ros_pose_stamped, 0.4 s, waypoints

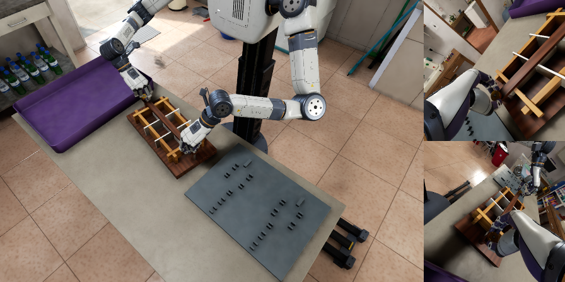R 472 -193 109, 0 -1 -100, -5 100 -1, 19, tips 15 30 124, 23 63 124, 6 65 125, -10 40 60, -21 39 54. L 534 158 109, 0 1 -100, -91 42 0, 18, tips 16 -31 124, 24 -64 125, 5 -65 125, -9 -40 61, -21 -40 55. Base. Camera 907 588 905, -44 -40 -80, -66 75 -1
right_pose: {position: {x: 0.4721, y: -0.1931, z: 0.1087}, orientation: {x: 0.027, y: -1.000, z: 0.003, w: 0.001}}
right_gripper: {position: 0.0192}
right_thumb: {thumb_x: 0.0153, thumb_y: 0.0296, thumb_z: 0.1239}
right_index: {index_x: 0.0235, index_y: 0.0629, index_z: 0.1244}
right_middle: {middle_x: 0.0062, middle_y: 0.0646, middle_z: 0.1248}
right_ring: {ring_x: -0.0098, ring_y: 0.0399, ring_z: 0.0597}
right_little: {little_x: -0.0212, little_y: 0.0394, little_z: 0.0540}
left_pose: {position: {x: 0.5338, y: 0.1581, z: 0.1090}, orientation: {x: -0.541, y: 0.841, z: 0.003, w: 0.002}}
left_gripper: {position: 0.0183}
left_thumb: {thumb_x: 0.0163, thumb_y: -0.0314, thumb_z: 0.1235}
left_index: {index_x: 0.0238, index_y: -0.0638, index_z: 0.1247}
left_middle: {middle_x: 0.0055, middle_y: -0.0655, middle_z: 0.1251}
left_ring: {ring_x: -0.0095, ring_y: -0.0401, ring_z: 0.0605}
left_little: {little_x: -0.0206, little_y: -0.0396, little_z: 0.0548}
base: {forward: 0.0000, left: 0.0000, turn_left: 0.000}

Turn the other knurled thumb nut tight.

right_pose: {position: {x: 0.4728, y: -0.1917, z: 0.1088}, orientation: {x: -0.408, y: -0.913, z: 0.000, w: -0.001}}
right_gripper: {position: 0.0043}
right_thumb: {thumb_x: 0.0152, thumb_y: 0.0417, thumb_z: 0.1212}
right_index: {index_x: 0.0225, index_y: 0.0602, index_z: 0.1237}
right_middle: {middle_x: 0.0065, middle_y: 0.0589, middle_z: 0.1230}
right_ring: {ring_x: -0.0098, ring_y: 0.0417, ring_z: 0.0562}
right_little: {little_x: -0.0213, little_y: 0.0407, little_z: 0.0513}
left_pose: {position: {x: 0.5337, y: 0.1583, z: 0.1088}, orientation: {x: -0.122, y: 0.993, z: -0.003, w: 0.000}}
left_gripper: {position: 0.0036}
left_thumb: {thumb_x: 0.0149, thumb_y: -0.0444, thumb_z: 0.1195}
left_index: {index_x: 0.0228, index_y: -0.0585, index_z: 0.1234}
left_middle: {middle_x: 0.0064, middle_y: -0.0565, middle_z: 0.1221}
left_ring: {ring_x: -0.0094, ring_y: -0.0411, ring_z: 0.0567}
left_little: {little_x: -0.0209, little_y: -0.0404, little_z: 0.0521}
